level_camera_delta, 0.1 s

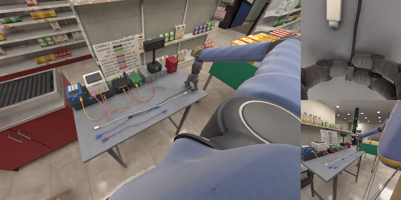R 397 783 803, 8 100 5, -49 -1 87, 5, tips 0 -15 158, 15 11 158, -15 13 160. Base. Head -36 50. Camera 785, 0 77 64, 100 0 0

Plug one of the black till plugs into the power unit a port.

R499483500500500500495t500512493i500492496m500489494 B500500500
